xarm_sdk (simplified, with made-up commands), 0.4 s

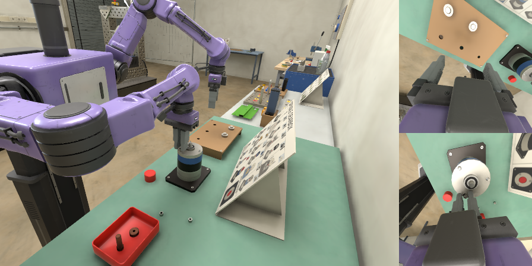R 426 3 140, 0 0 -100, 95 -30 0, 14. L 491 310 197, 0 0 -100, 0 -100 0, 94. Base. Camera 562 -557 488, -12 88 -46, 98 17 7
right.set_servo_cartesian([425.9, 3.1, 139.8, 180.0, -0.1, 72.6])
right.set_gripper_position(128)
left.set_servo_cartesian([491.0, 309.6, 197.5, -179.9, 0.1, 0.0])
left.set_gripper_position(850)
base.move(0.0, 0.0, 0.0)

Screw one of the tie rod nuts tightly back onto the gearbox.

right.set_servo_cartesian([425.9, 3.2, 140.1, 180.0, -0.1, 127.1])
left.set_servo_cartesian([491.2, 309.6, 197.4, -179.9, 0.1, 0.0])
base.move(0.1, 0.0, 0.0)
